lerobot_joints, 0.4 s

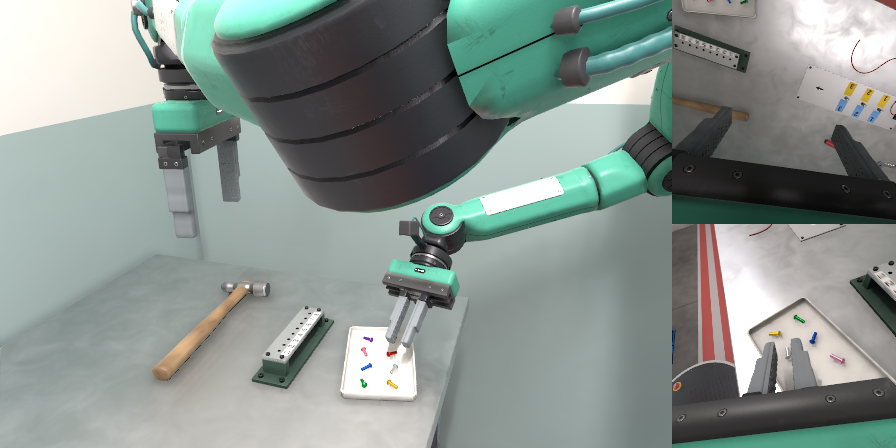R joints -6 25 -15 86 82 -55 97, 463 -192 55, 29 77 -57, 93 -36 -2, 16. L joints 65 8 -68 71 61 -98 56, 661 -7 321, 0 0 -100, 0 100 0, 110. Torso joints 892. Camera 406 511 505, 20 -92 -35, -98 -20 -3
{"right_j1.pos": -5.6, "right_j2.pos": 25.3, "right_j3.pos": -14.5, "right_j4.pos": 86.3, "right_j5.pos": 81.8, "right_j6.pos": -55.0, "right_j7.pos": 96.5, "right_grip.pos": 15, "left_j1.pos": 65.2, "left_j2.pos": 8.1, "left_j3.pos": -67.9, "left_j4.pos": 70.6, "left_j5.pos": 60.5, "left_j6.pos": -97.6, "left_j7.pos": 55.7, "left_grip.pos": 100, "t1.pos": 892.1}

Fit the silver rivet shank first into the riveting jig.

{"right_j1.pos": -3.3, "right_j2.pos": 23.2, "right_j3.pos": -15.7, "right_j4.pos": 80.0, "right_j5.pos": 82.5, "right_j6.pos": -55.0, "right_j7.pos": 91.1, "right_grip.pos": 15, "left_j1.pos": 65.2, "left_j2.pos": 8.2, "left_j3.pos": -67.9, "left_j4.pos": 70.7, "left_j5.pos": 60.5, "left_j6.pos": -97.7, "left_j7.pos": 55.7, "left_grip.pos": 100, "t1.pos": 892.1}
